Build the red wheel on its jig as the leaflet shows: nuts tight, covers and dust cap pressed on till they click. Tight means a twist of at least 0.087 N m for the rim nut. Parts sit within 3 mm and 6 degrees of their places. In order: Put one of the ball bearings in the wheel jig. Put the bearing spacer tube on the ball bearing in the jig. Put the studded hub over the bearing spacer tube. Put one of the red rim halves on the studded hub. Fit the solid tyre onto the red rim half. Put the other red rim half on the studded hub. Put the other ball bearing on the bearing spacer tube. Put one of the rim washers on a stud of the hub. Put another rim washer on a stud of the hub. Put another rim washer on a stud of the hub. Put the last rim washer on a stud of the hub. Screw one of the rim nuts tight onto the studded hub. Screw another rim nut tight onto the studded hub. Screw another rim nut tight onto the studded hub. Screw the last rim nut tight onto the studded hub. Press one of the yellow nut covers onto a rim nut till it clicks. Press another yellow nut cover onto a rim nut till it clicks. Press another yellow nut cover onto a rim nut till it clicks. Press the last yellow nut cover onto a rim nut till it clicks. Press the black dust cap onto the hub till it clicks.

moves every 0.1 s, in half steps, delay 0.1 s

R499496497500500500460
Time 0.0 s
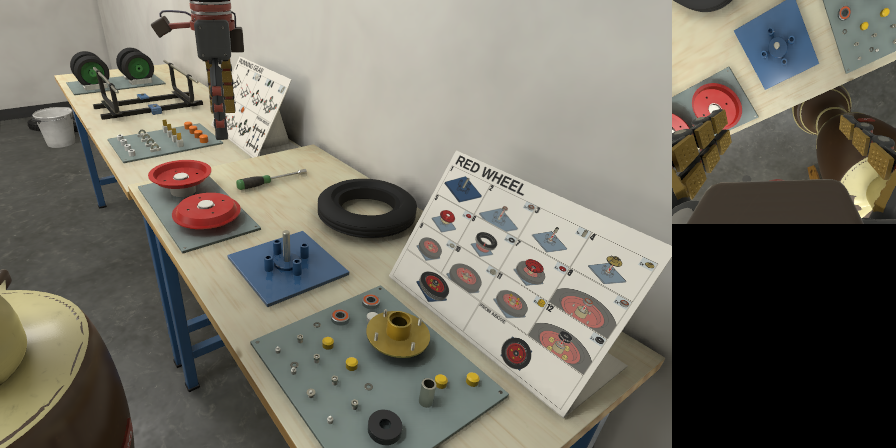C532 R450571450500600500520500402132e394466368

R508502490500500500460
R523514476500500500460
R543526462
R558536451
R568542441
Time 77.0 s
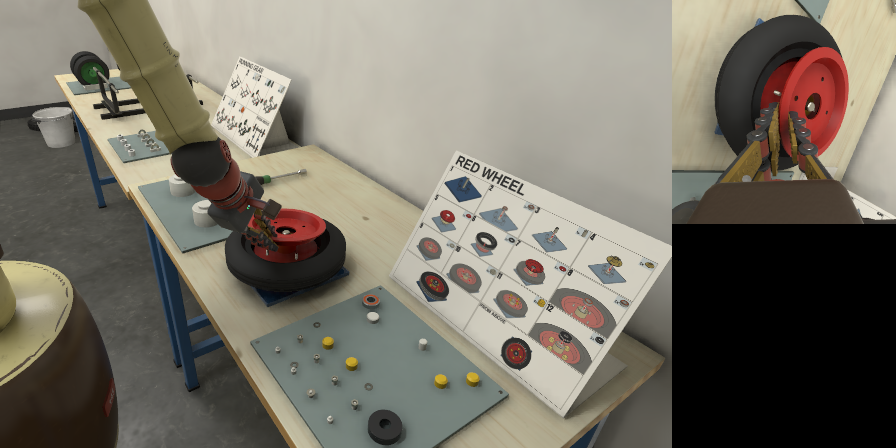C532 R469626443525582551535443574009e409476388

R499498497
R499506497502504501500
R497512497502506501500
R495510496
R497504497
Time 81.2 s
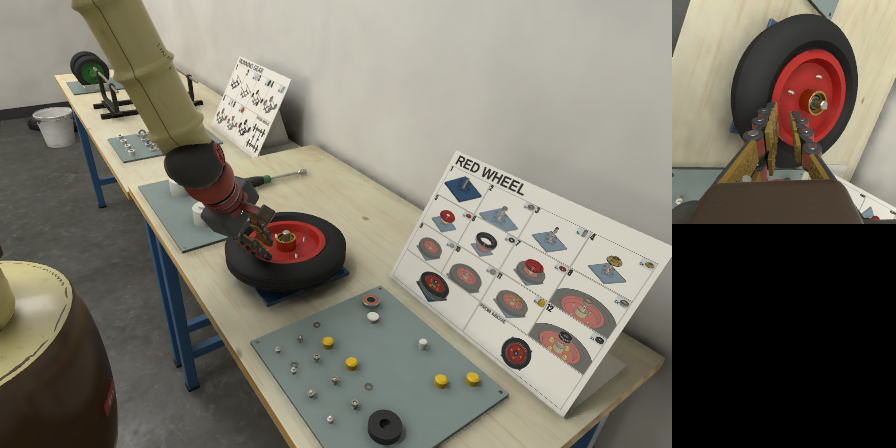C532 R467628439525584548539446575015e409476388

hold
hold
R499474496500500500532
R504452495
R519448494499502502500
R533462491495506507500
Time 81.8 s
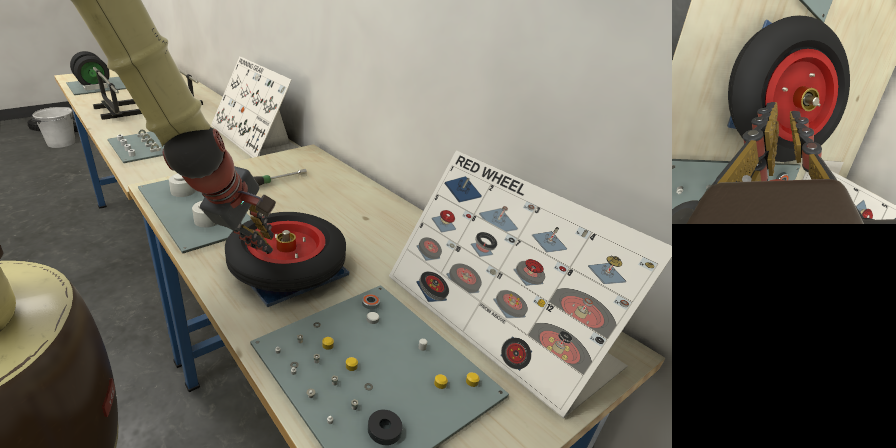C532 R468621438525585547539447575020e405471386

R546478489492510512500
R551492488488514515500
R556500486486516516500
R562500482484518515500
R569502480484520515500
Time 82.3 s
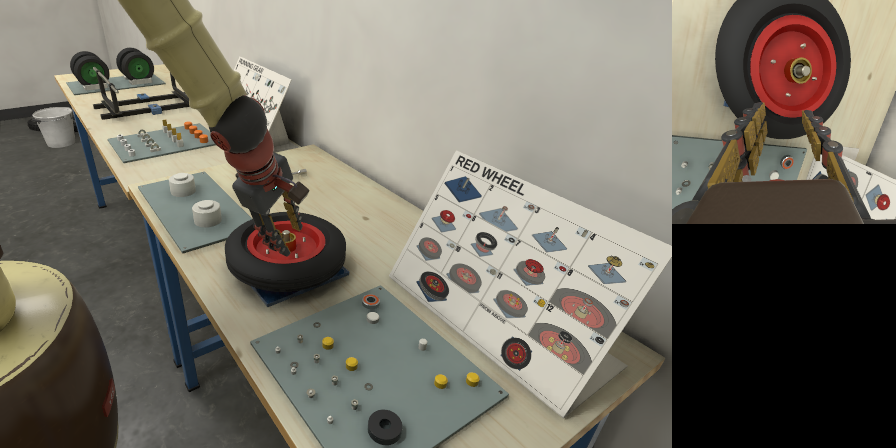C532 R481619436519591537553459574047e410471387

R578510479483522517500
R582520478481524517500
R557516482485516512500
R520504490
R496494494499502497500
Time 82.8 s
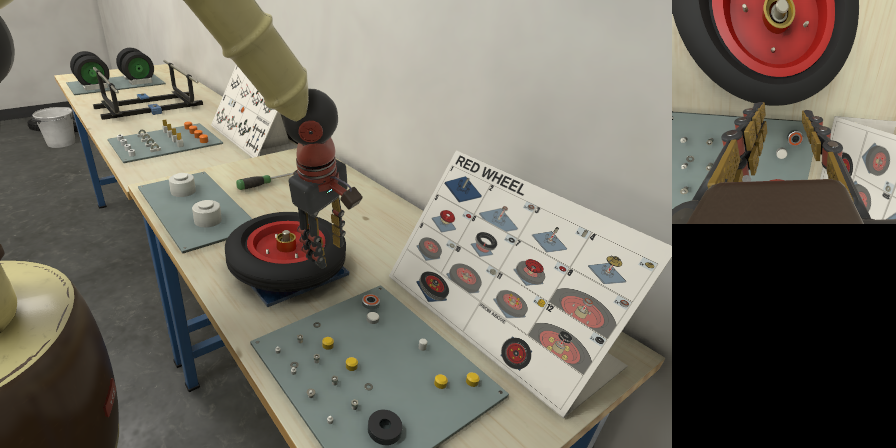C532 R499623432510597522569477569047e424479391

hold
R496496499
hold
hold
R501498498
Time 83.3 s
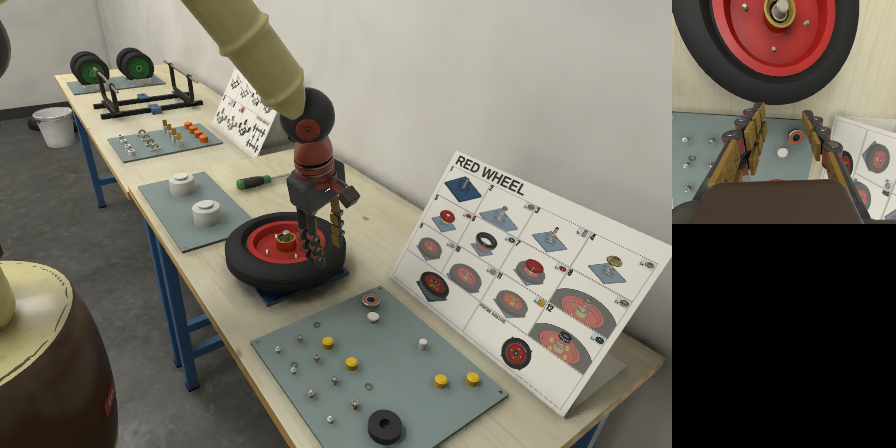C532 R499623432512597521569476569047e424479391

R499498497
R499498497
hold
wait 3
R499498497
Re515500505
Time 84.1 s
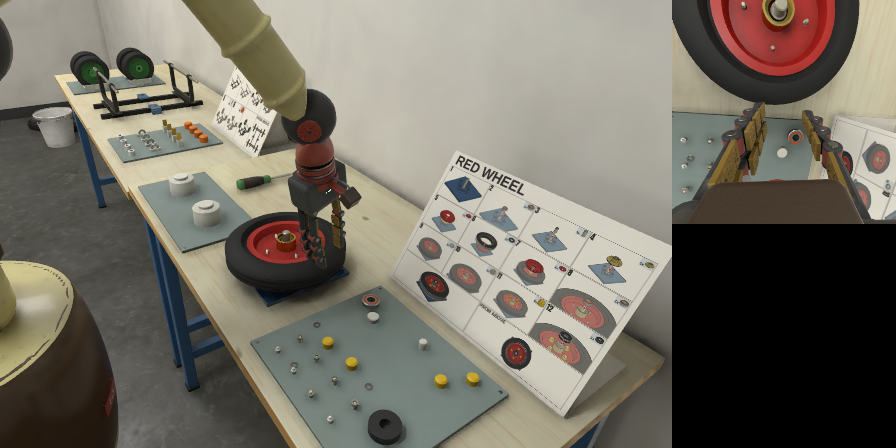C532 R499623432512597521569476569047e424479391

Re521496507
Re523492508
Re523494508
Re524492509
R497498497e528490510
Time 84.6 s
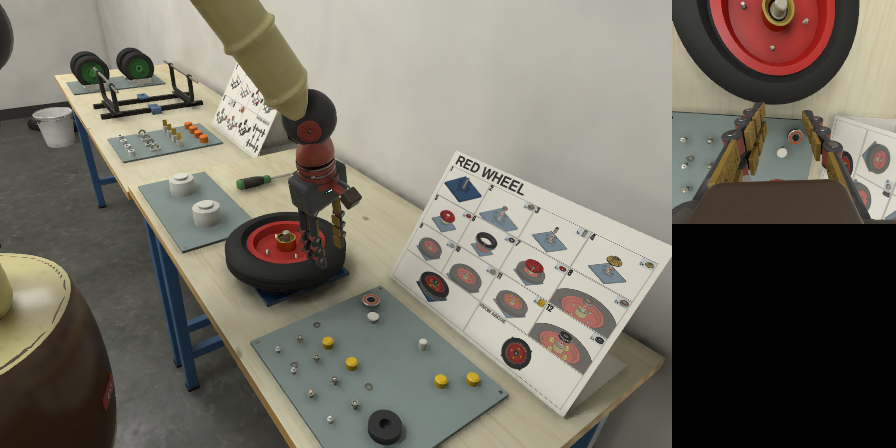C532 R499623432512597521569476569047e427476392

Re530488511
Re532488511
Re534488512
Re533486514
Re533486514
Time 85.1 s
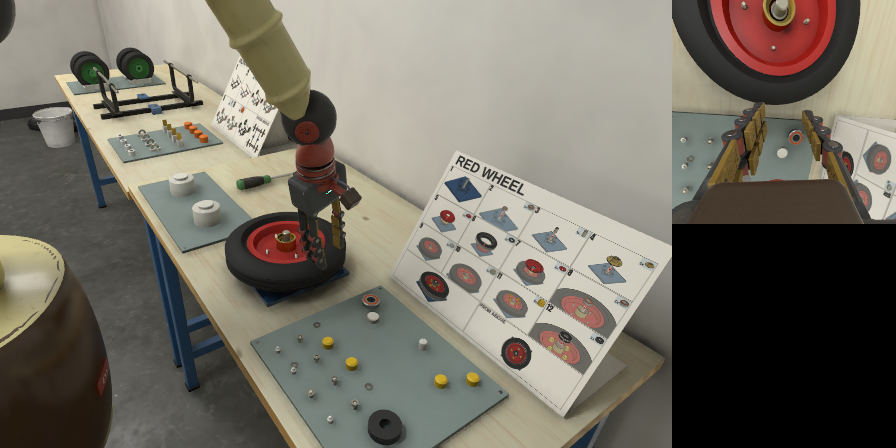C532 R499623432512597521569477569047e433472395

R496496499e533488514
Re534488512
Re532490511
Re532492511
Re530492511
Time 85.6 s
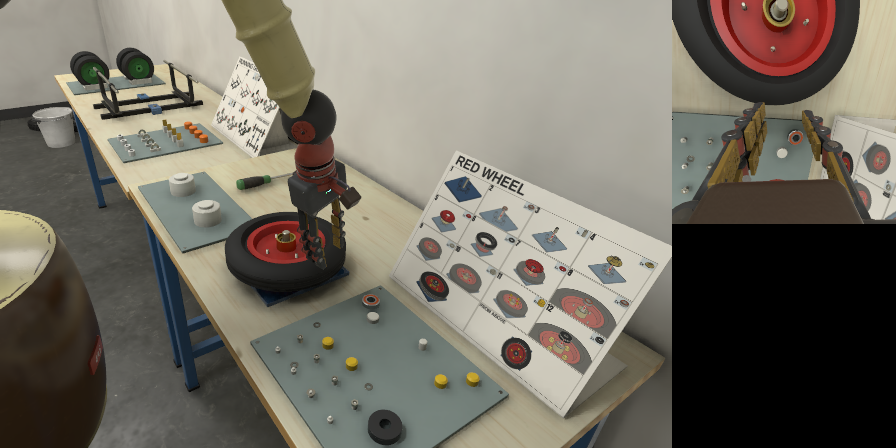C532 R499623432512597521569477569047e440466397

Re528494510
Re524496509
R497496497e523496508
R497494497e521498507
Re517500506
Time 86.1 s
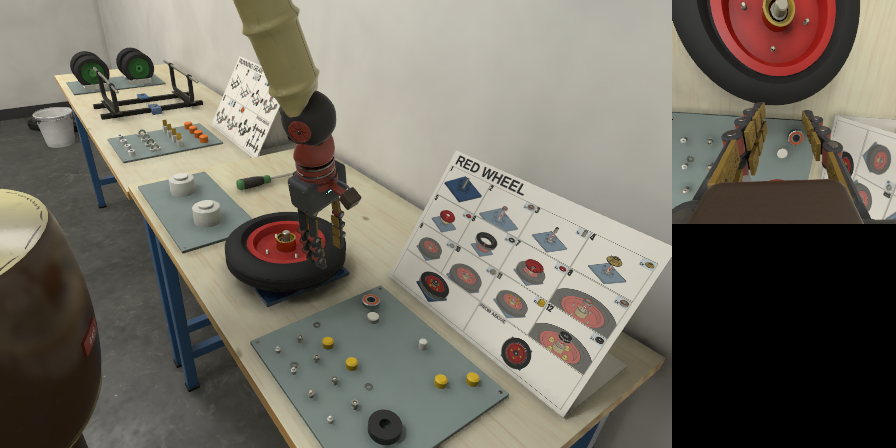C532 R499623432512597521569477569047e445463399

Re515502505
hold
hold
hold
hold
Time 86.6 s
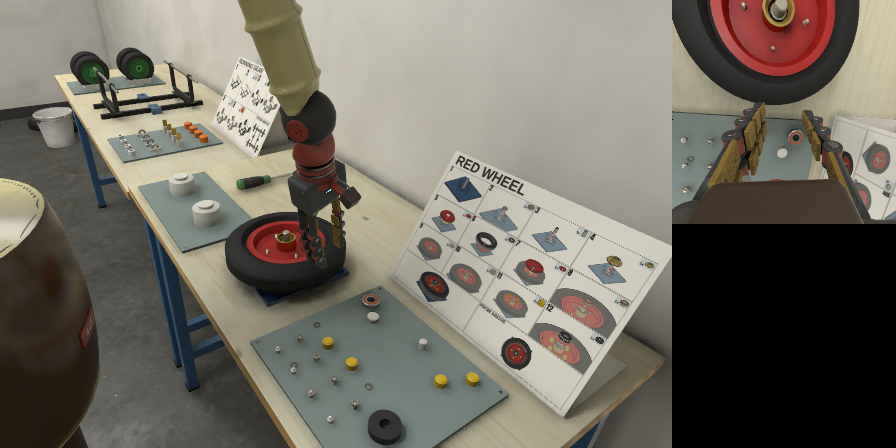C532 R499623432512597521569477569047e447462400

R522510493494506504500
R547526487488514509500
R555532483488516510500
R534518487492510506500
hold
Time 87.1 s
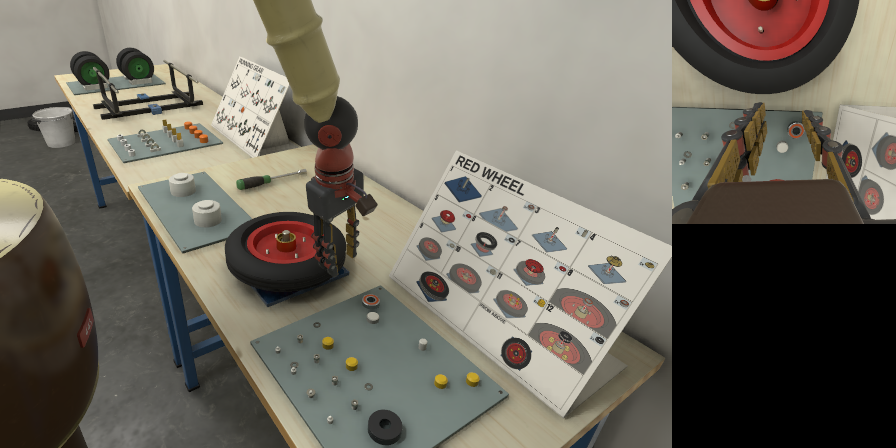C532 R507628430508599515575484564047e452469401

hold
hold
R496496499500500500500
hold
R508504496499502502500
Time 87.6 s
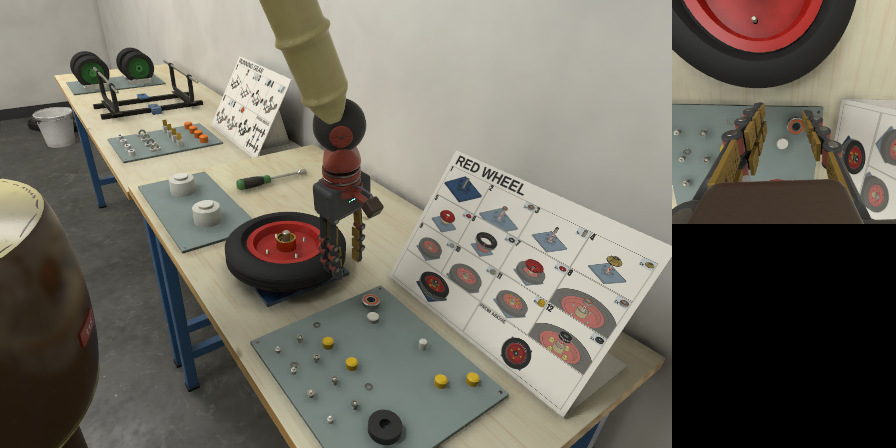C532 R508628430508599513576486563047e453470402

R508502496
hold
R497496497
hold
hold
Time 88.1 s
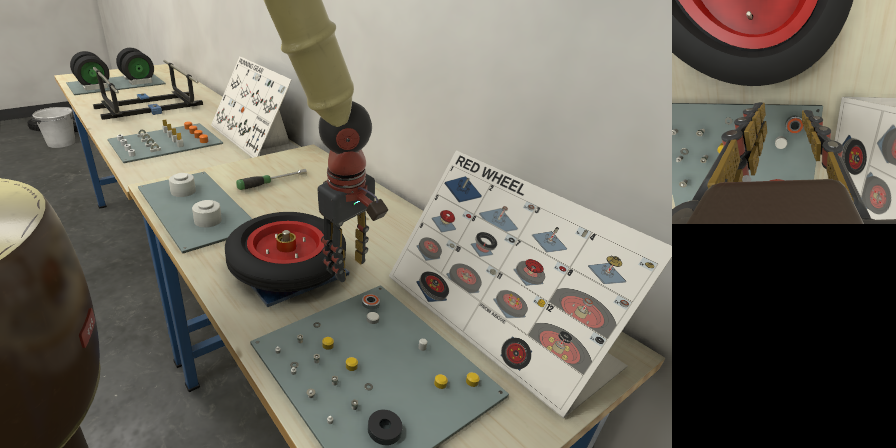C532 R509629430507599512577487563047e454470402

hold
R499496497
hold
R495492496
hold
hold
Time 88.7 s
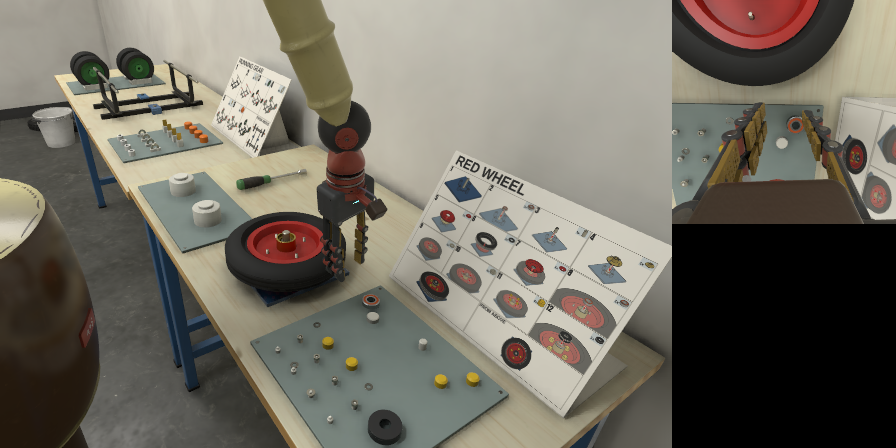C532 R509629429507599512577487563047e454470402

hold
hold
hold
R500496500
R501496504501500496500
R506494508504498495500
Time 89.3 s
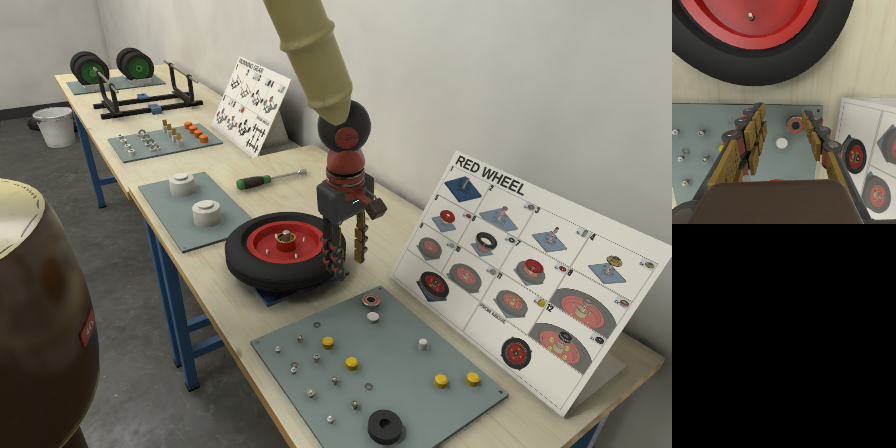C532 R509629430507599512577487563047e453470402

R508494513505496491500
R515492516506496489500
R517492519505496487500
R520488520504496482500
R523486519503496480500
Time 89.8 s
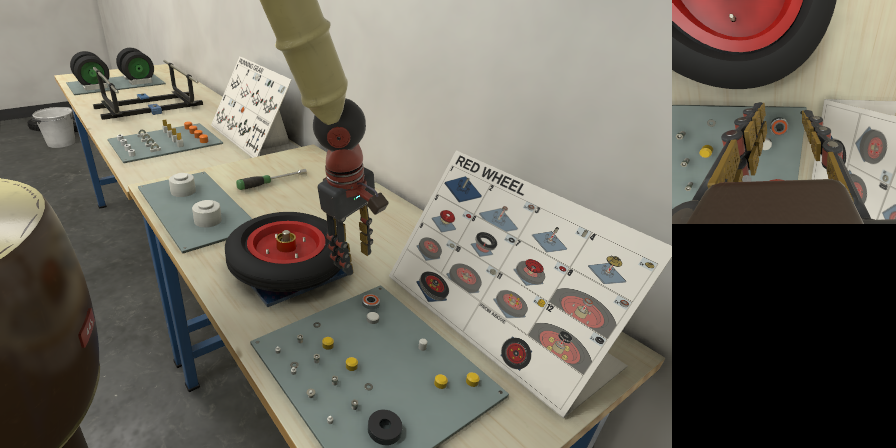C532 R513628434516597517573477565047e453470403

R526484516501496479500
R528484510499494478500
R529484502496496475500
R529482491490498473500
R524480479486498474500
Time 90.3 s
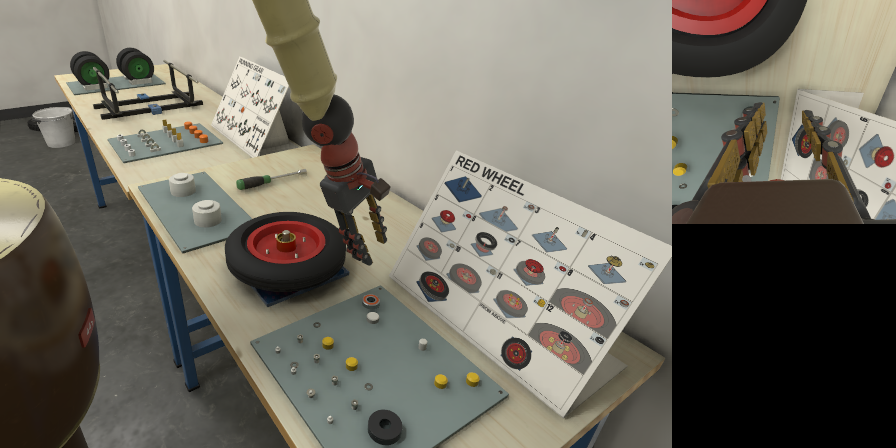C532 R521624438535593516564464568047e450468406

R520480467480500478500
R518478455475504480500
R517472447474506482500
R513468441475510487500
R514462437477514492500
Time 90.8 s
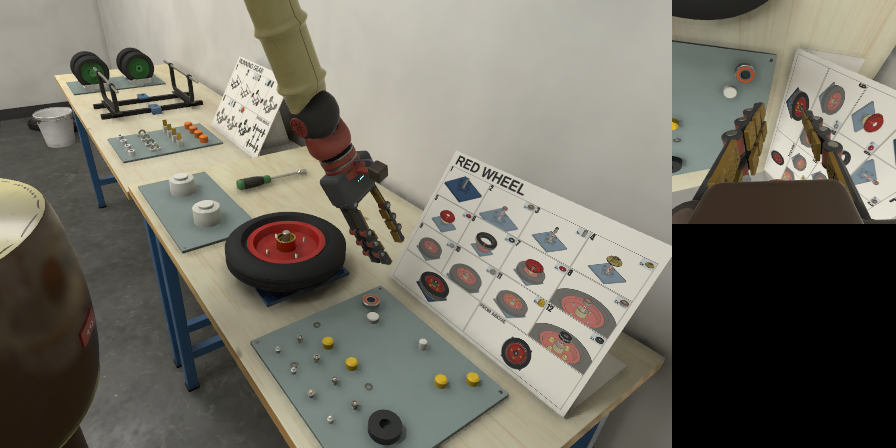C532 R527618428551586497559467573047e448466408

R513458439480516497500
R515454441483518500500
R511454446486520503500
R505454451489520507500
R497458456494520511500
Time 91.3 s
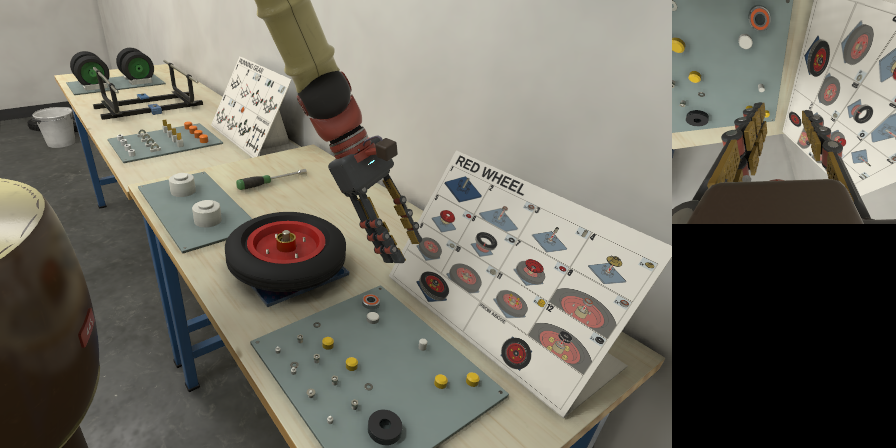C532 R531607414549584476570478568047e445462406

R488462462497518514500
R483464471498516516500
R477466481500514517500
R474470491503512520500
R473472499507510522500
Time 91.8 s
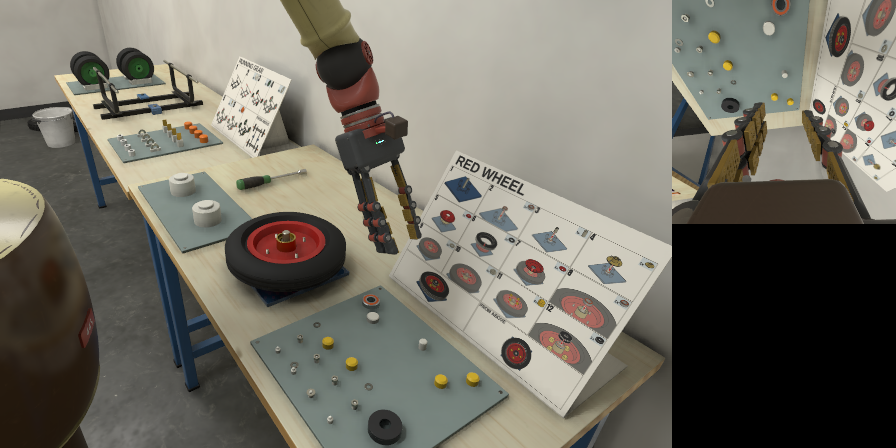C532 R527599406533589469581490557047e442456402

R473472505512508521500
R473474511514508520500
R474474518515506518500
R476474525517502517500
R477474528518500515500
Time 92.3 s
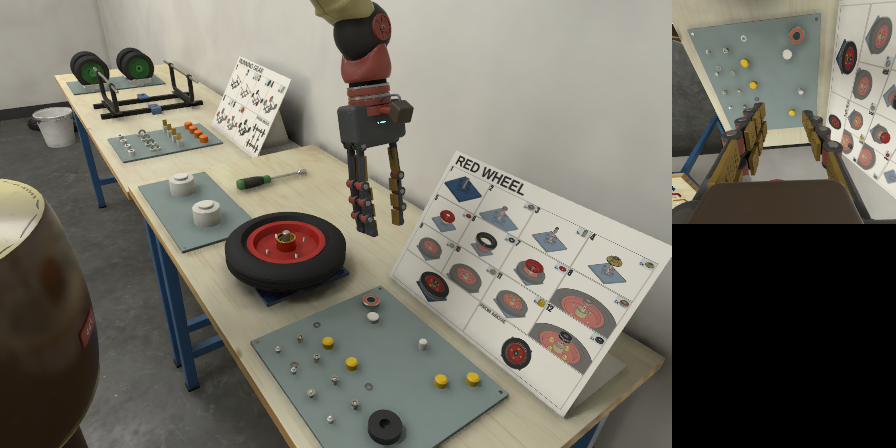C532 R520592410514596478586499551047e439453398

R482472527518500515500
R485474529517500512500
R488476528516500510500
R489478524514498507500
R491480520514498507500
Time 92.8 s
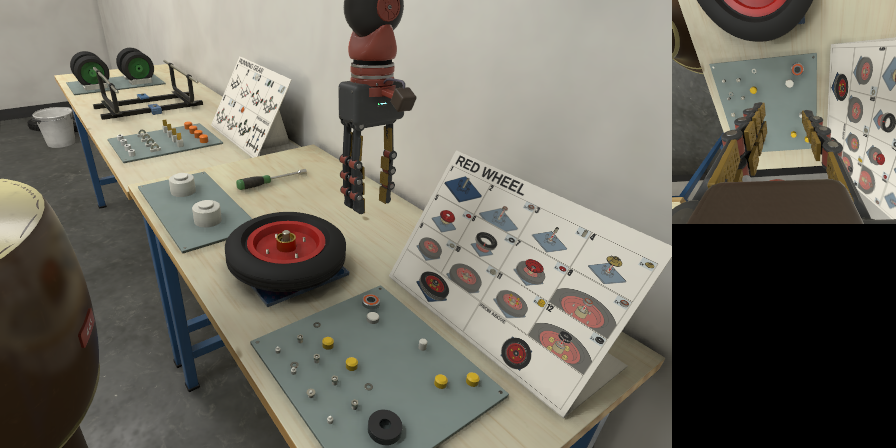C532 R515587418504600492585501552047e437450396

R492482516511498504500
R496486511509500503500
R497490508506500502500
R497494501
hold
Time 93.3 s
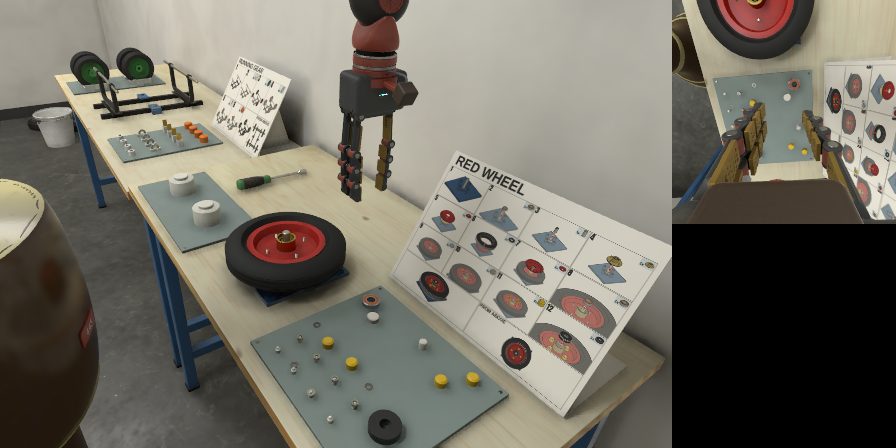C532 R514584422500600500585500553047e436449394

hold
R499498497
R499506497e511518504
R497518497e511530504
R497532497e509544503
R499540497e509552503
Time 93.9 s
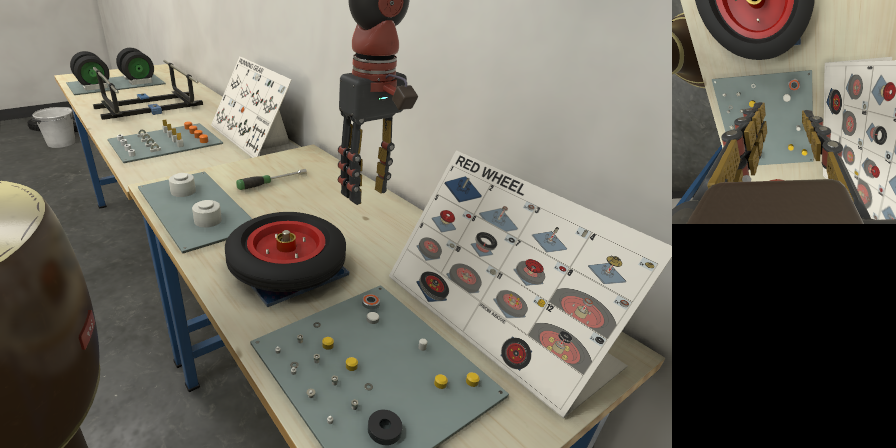C532 R514586422500600500585500553047e437451394

R499550497e513558505
R499550497e513556505
R497544497e511554504
R497542497e509552503
R497538497e509552503
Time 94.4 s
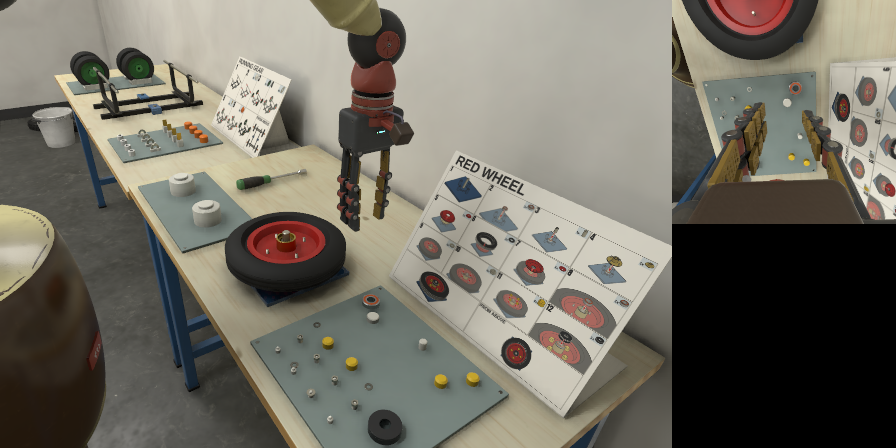C532 R514599423500600500585500553047e437463395

R497538497e509552503
R499538497e509552503
R499542497e509554503
R499540497e509554503
R498540499e508552503
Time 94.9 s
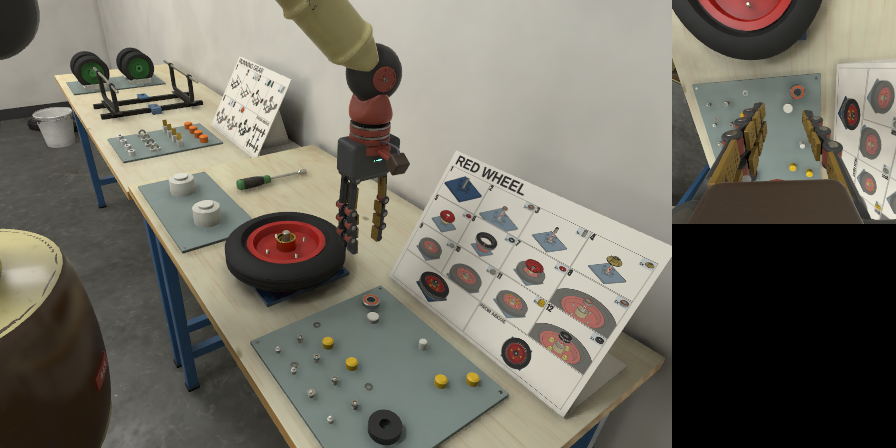C532 R514611422500600500585500553047e437475395

R498540499e509552503
R497538497e509552503
R497538497e508550501
R499538497e508552501
R499540497e509554503
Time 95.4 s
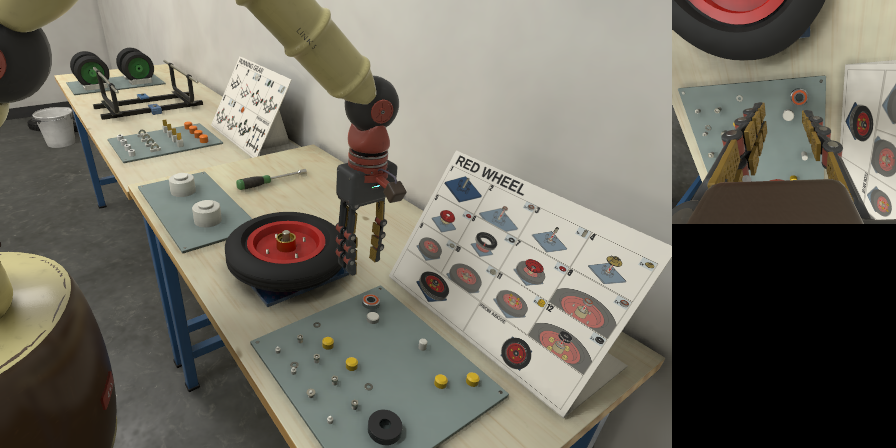C532 R514622422500600500585500553047e437486395

R499536497e508552503
R499528497e504546501
R499516497e504534501
hold
hold
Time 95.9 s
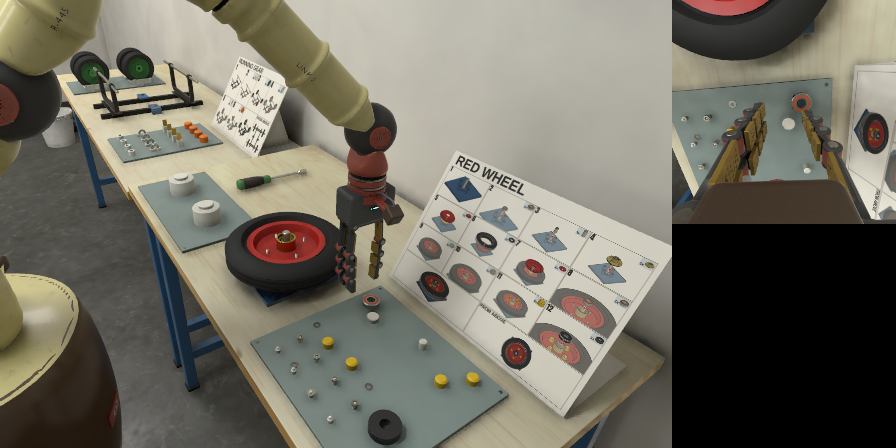C532 R514631422500600500585500553047e437496394

hold
hold
hold
R507514505
R516530510
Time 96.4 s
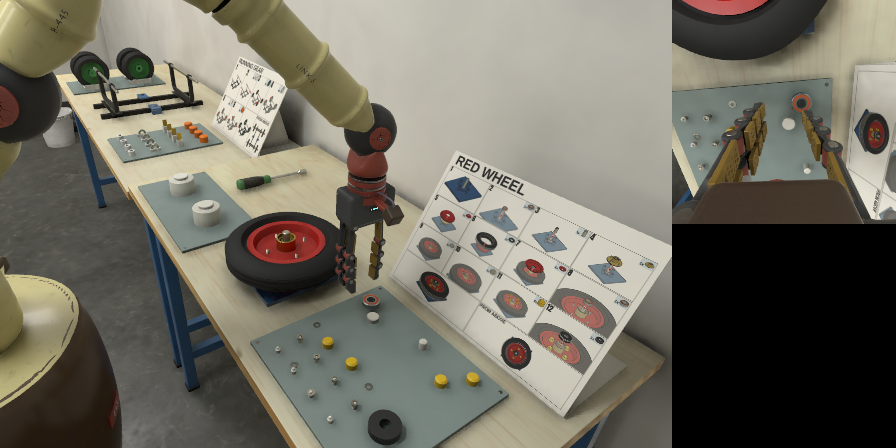C532 R514631422500600500585500553047e437496394

R522546514502500501500
R526550516
R519544511
R511532506
R502514501
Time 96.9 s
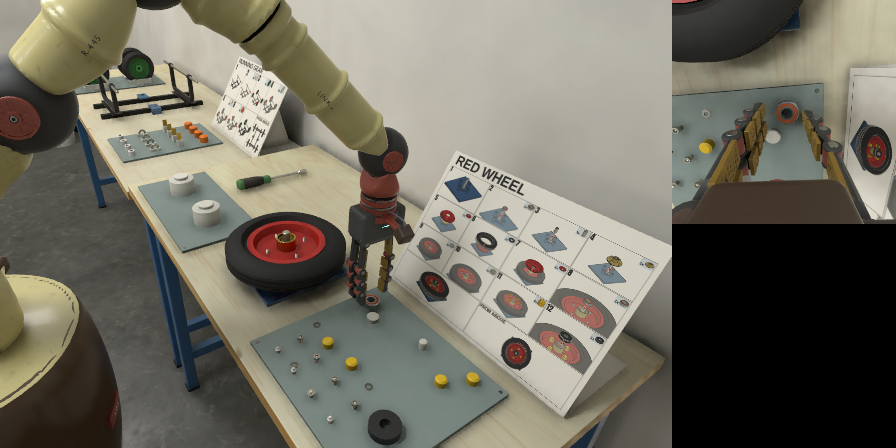C532 R520643426499600500585500553047e445505398

R498504499
hold
hold
R499496497
hold
R499500497
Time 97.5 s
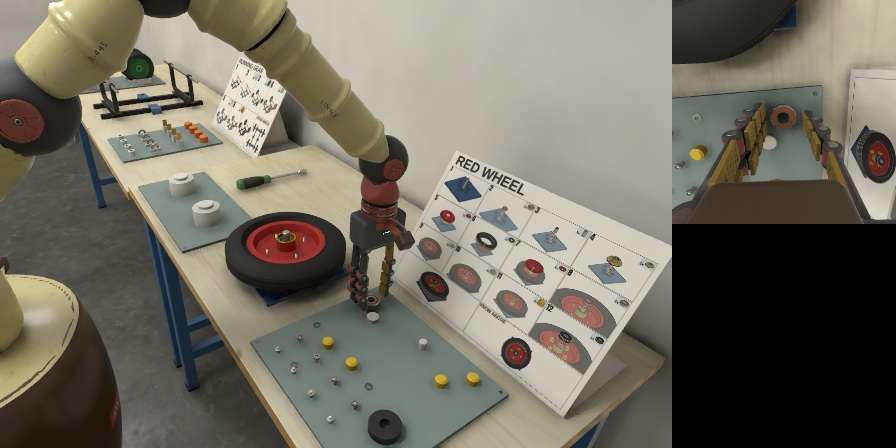C532 R521645427500600501585500553047e446507399

R499508497
R499508497
R499500497
hold
R497494497500500500479
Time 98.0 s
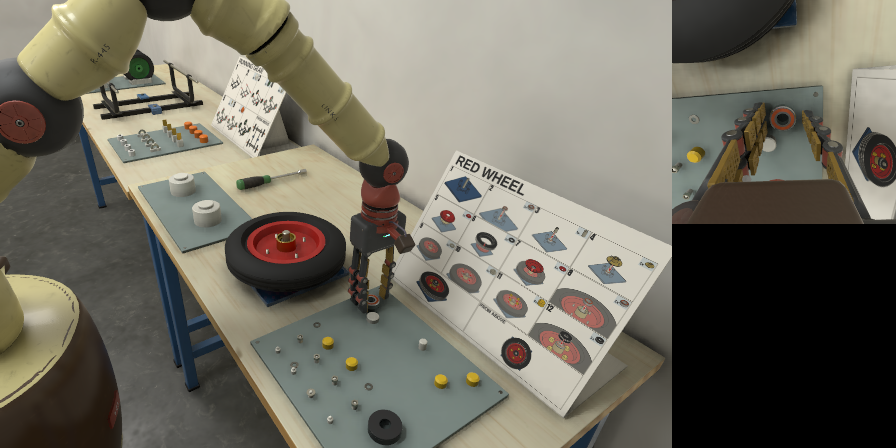C532 R521647427500600501585500553047e447508399

hold
hold
hold
hold
hold
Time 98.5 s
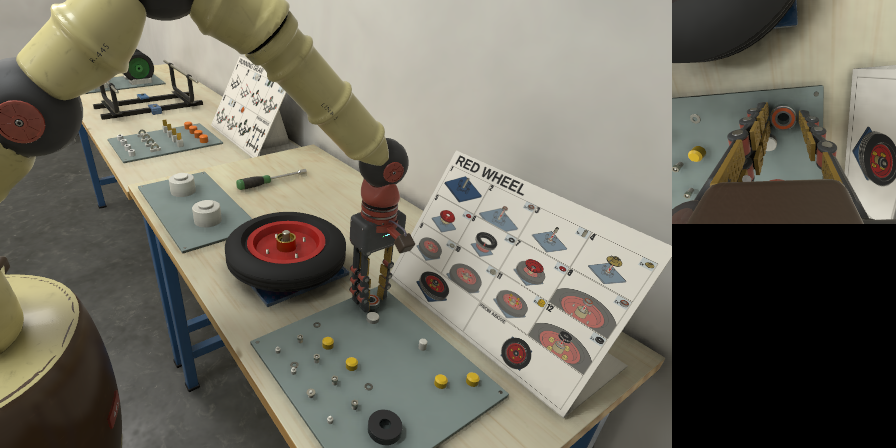C532 R521646427500600501585500553035e447507399

hold
hold
R499496497501500498492
hold
hold
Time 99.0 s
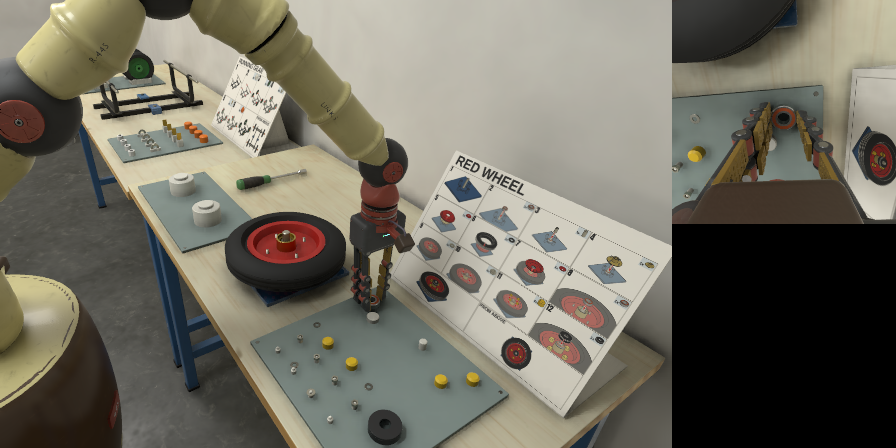C532 R521646427501600501585499553033e447507399

hold
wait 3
R496474499
R491450501
R478428513
R459424526
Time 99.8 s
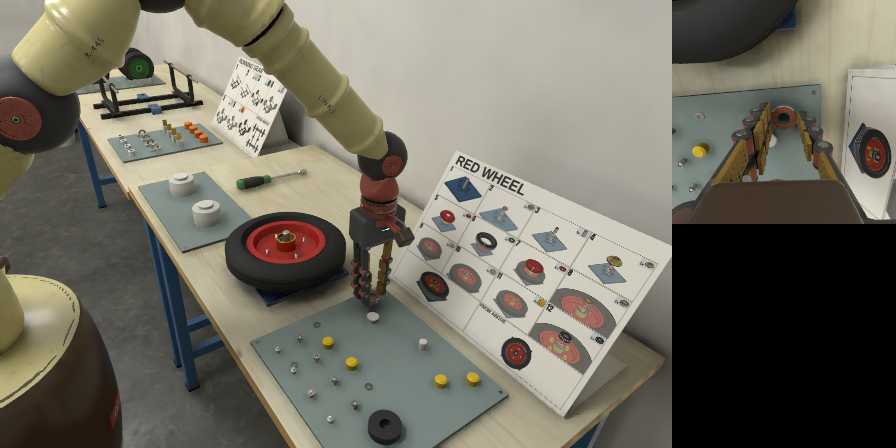C532 R521642427501600501585499553033e444504398

R444426537499498502500
R436432543
R431436545499498502500
R427442548
R422456553
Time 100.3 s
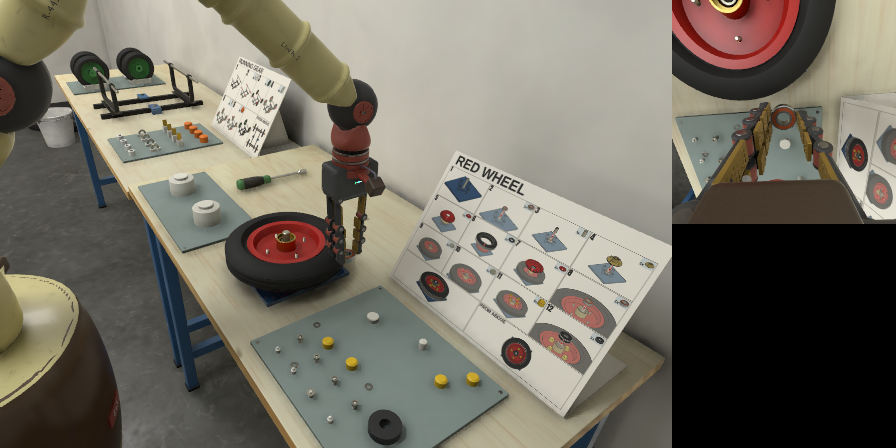C532 R506624437501600500584499554033e429492399

R418474556501498503500
R418492558
R420504556
R427508548500498500500
R440508538
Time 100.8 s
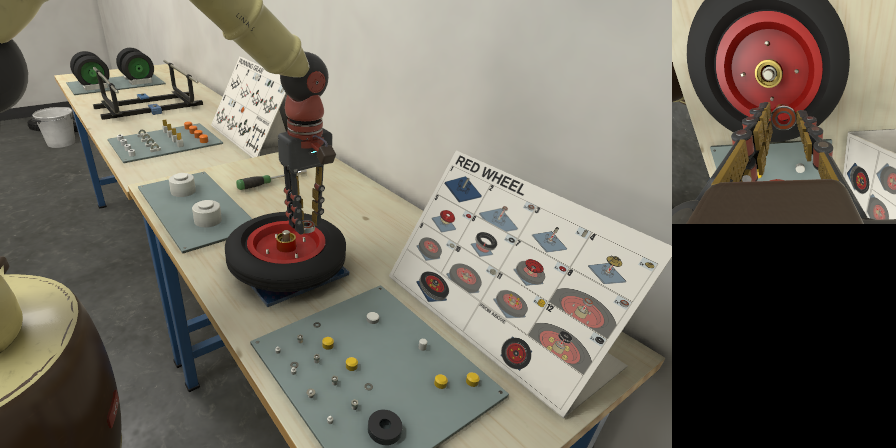C532 R485619452501600500584499555033e416486404

R460512524
R476514513
R490510503
R496502499
hold
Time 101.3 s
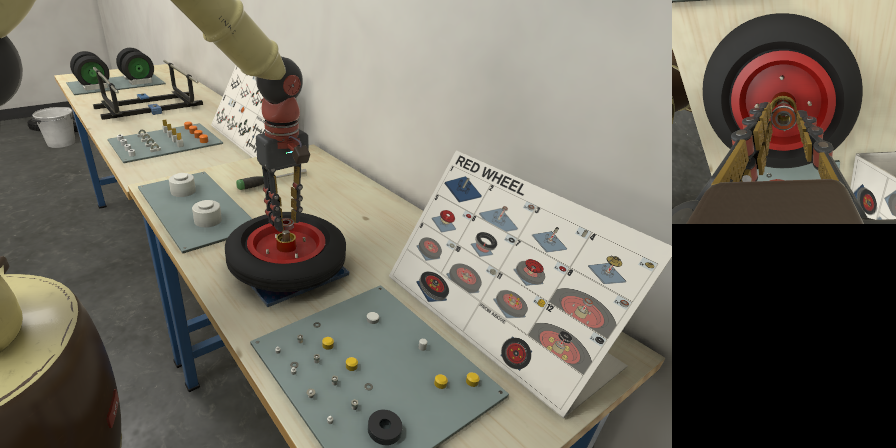C532 R476622459501600500583499556033e413485408

hold
R498502499
R499510497501500503500
R499514497
R499514497
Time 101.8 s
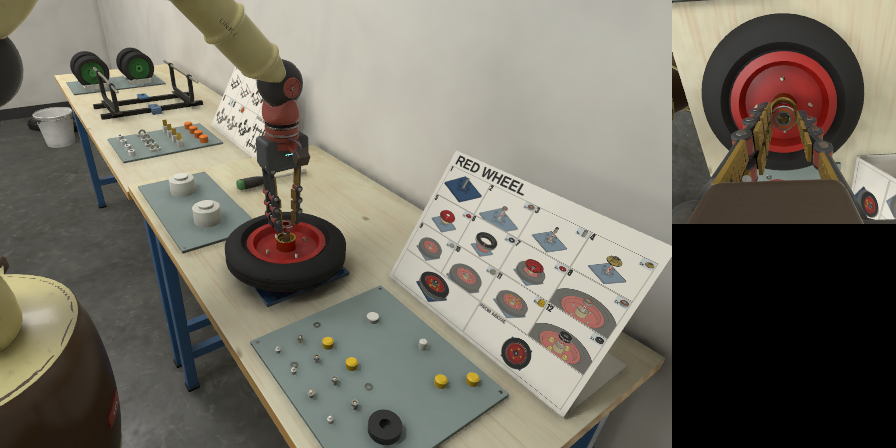C532 R476624459500600500583500556033e414486408

R497516497
R495514496
R497510497
R497508497
R497508497
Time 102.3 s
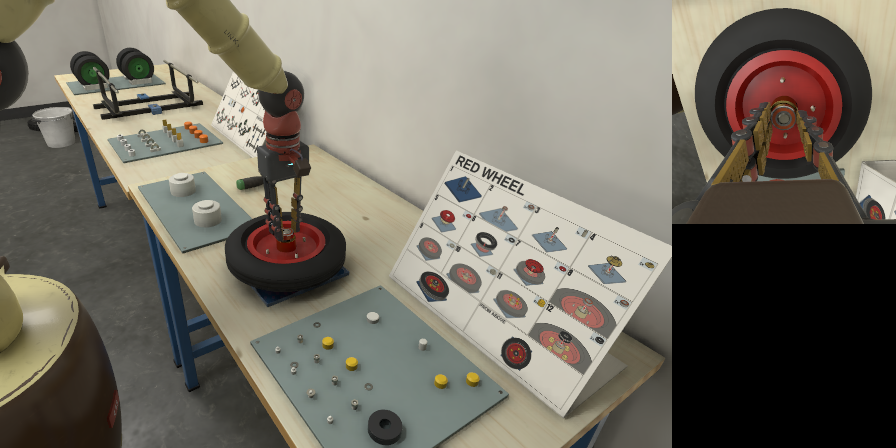C532 R476629459500600501583500556033e416488410

R497506497
R497502497
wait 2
R497496497500500500515
R497496497500500500508
hold
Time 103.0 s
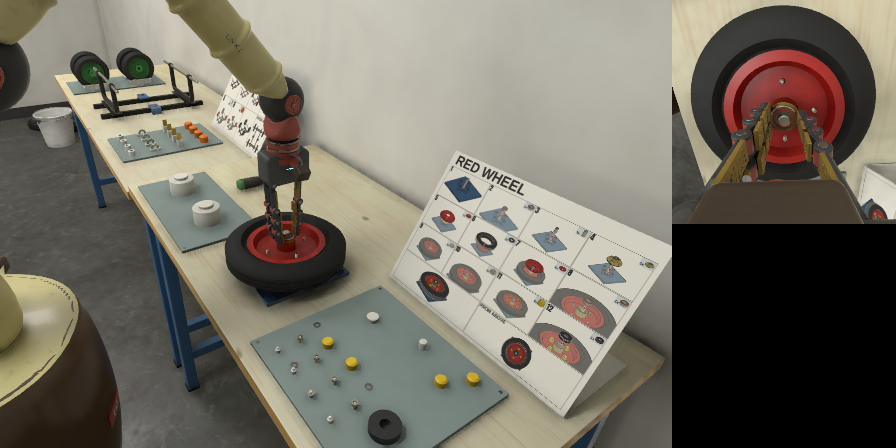C532 R476630459500600501583499556033e417488410

hold
hold
hold
hold
hold
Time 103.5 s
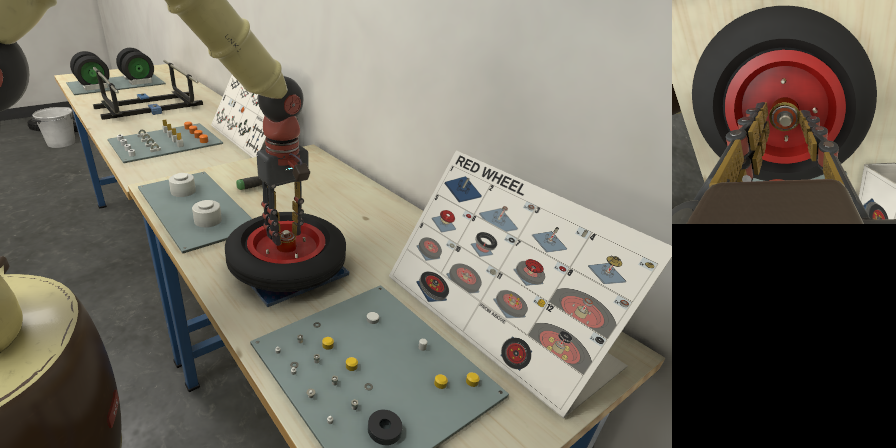C532 R476630459500600501583500556041e417488410

R499476496500500500479
R501456490
R505450474
R506464453
R513482428
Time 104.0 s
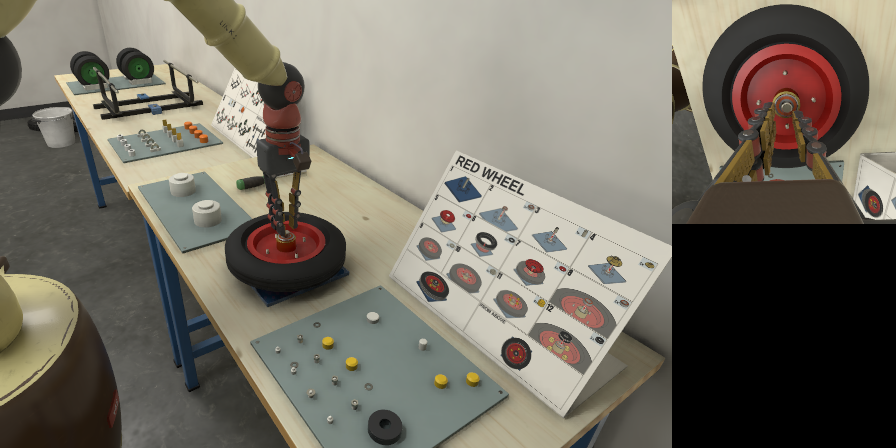C532 R476623455500600501583499556020e414486407

R518500409
R519508399
R518512396
R518512396
R517514398
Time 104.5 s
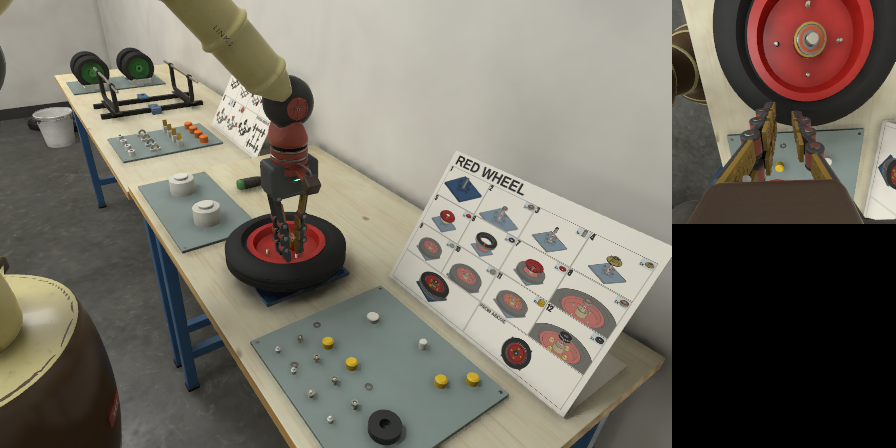C532 R482624431500600501583499556020e415482396

R519516399
R520520397
R520520397
R520520397
R518518396
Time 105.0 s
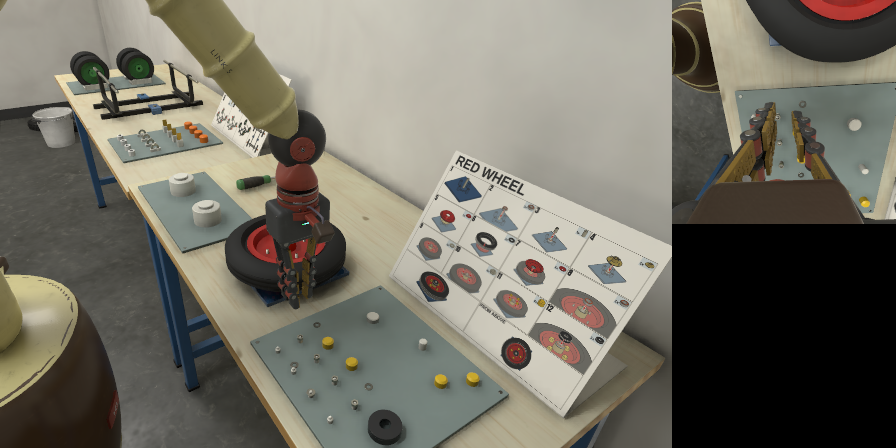C532 R487630404500600501583499556020e420483385

R517518398
R519518399
R520520403
R517524417
R512526436
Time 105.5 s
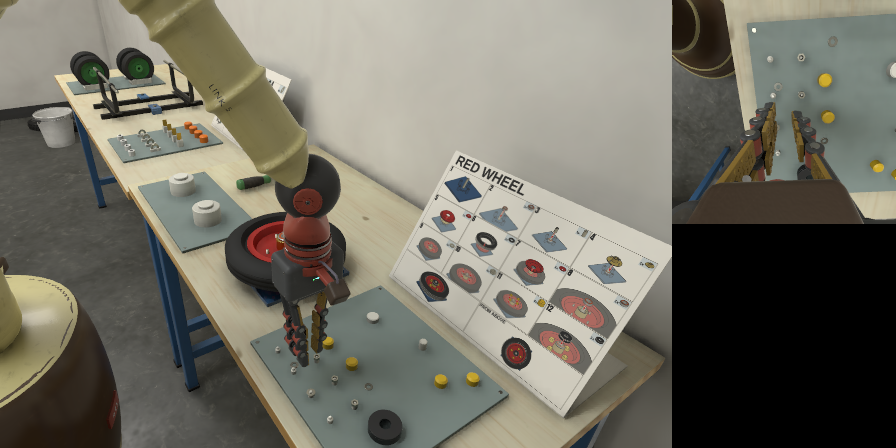C532 R493636378500600501583499556020e426485374

R505530462
R502532482
R499524496
hold
hold
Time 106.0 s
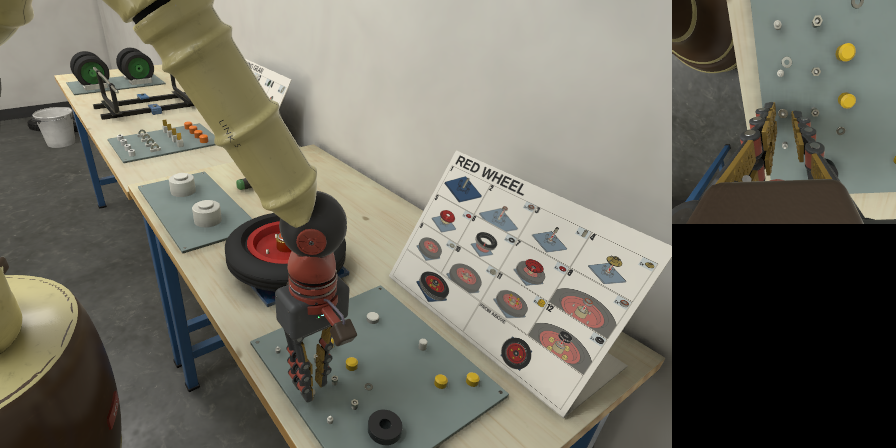C532 R495643371500600501583500555020e432490369

hold
hold
hold
hold
R497498501
R497498501
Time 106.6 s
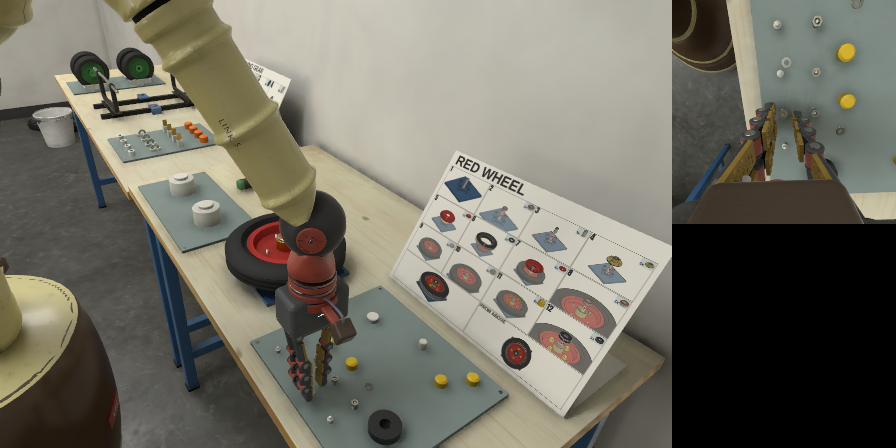C532 R494643371500600500583500556020e432490370

hold
hold
R498504499
R499512497
R499518497
R498520499
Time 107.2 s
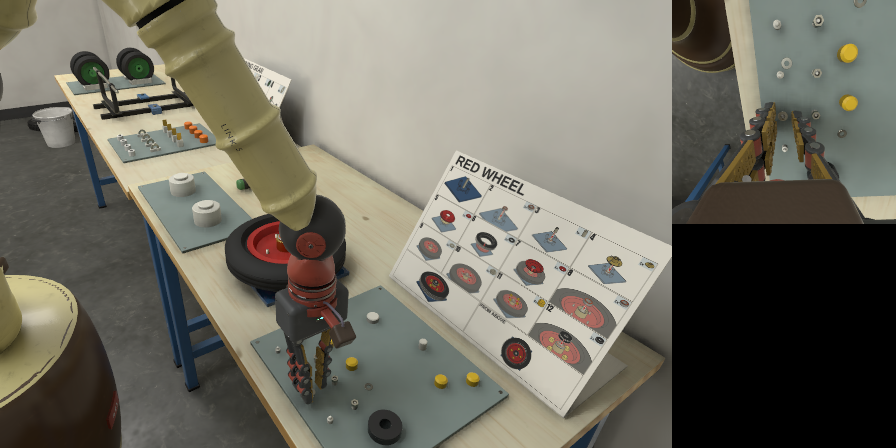C532 R494645371500600500583500556020e433490370

R496512501
hold
hold
R498496499499500497489
hold
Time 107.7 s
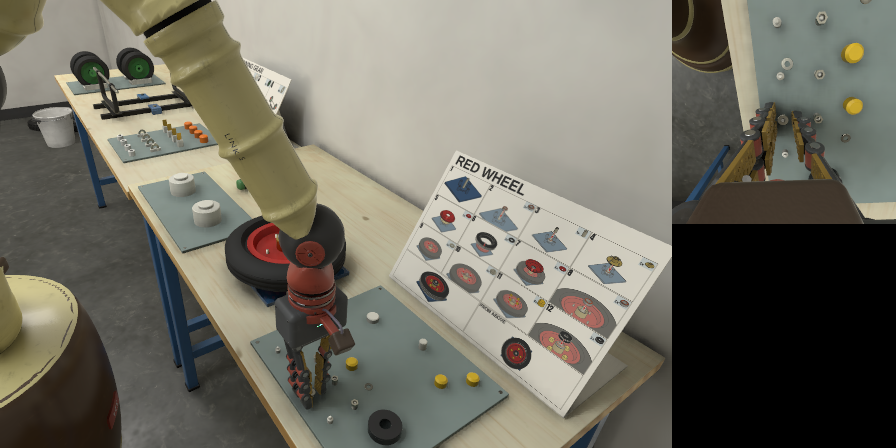C532 R494648371500600500583500556020e435492370

R498498499500500500500
hold
hold
hold
hold
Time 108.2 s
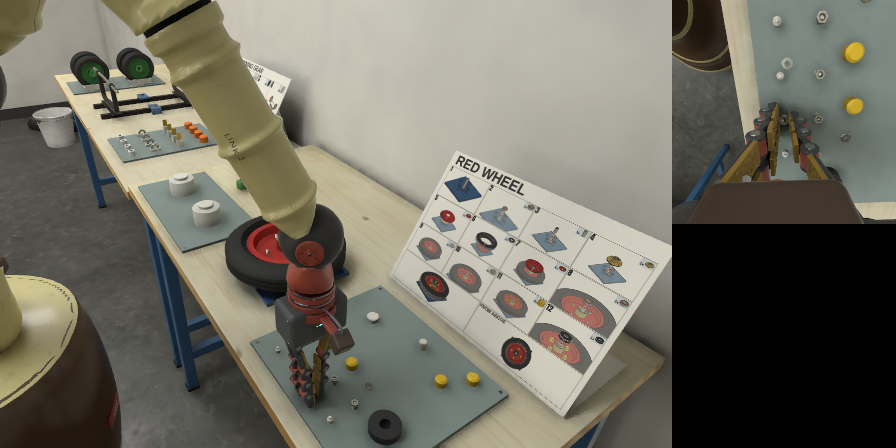C532 R494648371500600500583500556012e435492370

hold
R497474501
R497450508
R493438525500498500500
R486444546500496500500
